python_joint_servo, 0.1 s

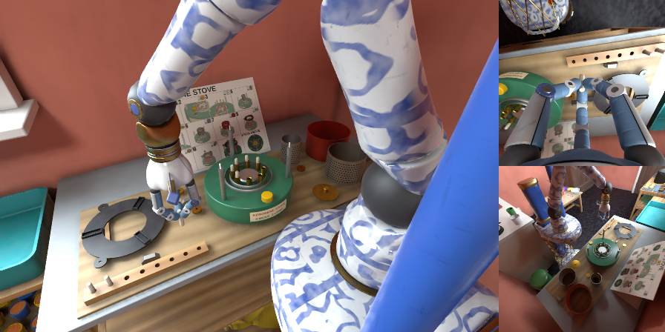R joints -77 22 -35 116 17 47 -19, 333 294 956, 1 1 -100, 63 78 1, 5, tips 0 -10 146, 9 5 147, -9 6 146. Torso joints 539. Base. Camera -107 336 1366, 73 -36 -58, -46 -89 -3
arm.servo_j([-1.337, 0.379, -0.610, 2.022, 0.300, 0.814, -0.340])
arm.gripper.move(0.005)
arm.move_thumb(0.000, -0.010, 0.146)
arm.move_index(0.009, 0.005, 0.147)
arm.move_middle(-0.009, 0.006, 0.146)
torso.move(0.539)
base.move(0.000, 0.000, 0.000)

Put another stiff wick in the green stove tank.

arm.servo_j([-1.310, 0.295, -0.690, 2.119, 0.257, 0.809, -0.315])
arm.gripper.move(0.000)
arm.move_thumb(0.000, 0.000, 0.141)
arm.move_index(-0.005, -0.003, 0.138)
arm.move_middle(0.003, -0.002, 0.138)
